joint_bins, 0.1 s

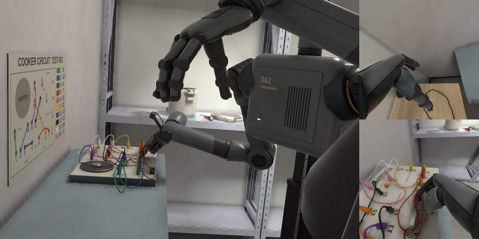R joints -29 -1 47 120 -3 -63 94, 172 -668 55, 57 -25 -79, -56 -82 -15, 0, tips 15 36 123, 24 56 124, 6 45 63, -14 43 56. L joints 63 71 -31 124 71 -97 60, 547 185 416, 0 0 -100, -100 0 0, 96, tips 17 13 122, 29 -106 123, 6 -107 125, -18 -107 121. Torso joints 732. Base. Camera 878 639 468, -55 -82 -17, -84 54 8

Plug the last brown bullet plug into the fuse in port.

129 129 124 127 118 121 144 1 127 129 127 128 128 128 128 128 128 128 128 128 128 128 128 128 128 128 128 255 128 128 128 128 128 128 128 128 128 128 128 128 128 128 128 128
